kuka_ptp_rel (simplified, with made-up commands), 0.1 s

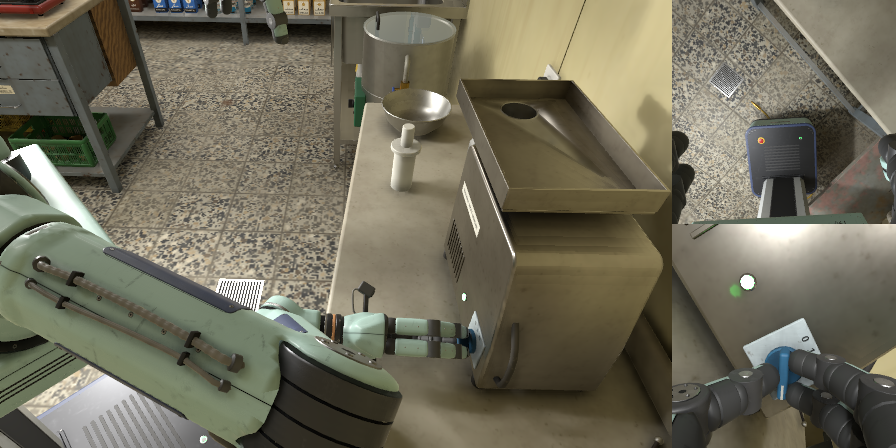R joints 71 71 28 128 32 -137 37, 507 -566 70, 71 -71 -7, -31 -40 86, 5, tips 0 -15 176, 15 12 178, -15 12 177. L joints -39 33 -1 77 -45 99 101, 530 -44 431, 0 0 -100, 0 -100 0, 152, tips 0 92 177, 15 -91 178, -15 -91 178. Torso joints 582. Camera 114 -711 669, 50 53 -68, 73 -68 1

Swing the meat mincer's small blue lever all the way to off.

R: PTP_REL {A1 -0.47, A2 -0.33, A3 -0.57, A4 -0.03, A5 0.35, A6 -0.15, A7 -0.99}
R: GRIP(0.0)
R: SET_thumb({thumb_x 0.0, thumb_y 3.0, thumb_z -1.7})
R: SET_index({index_x 0.0, index_y -2.5, index_z -1.2})
R: SET_middle({middle_x 0.0, middle_y -2.3, middle_z -1.3})
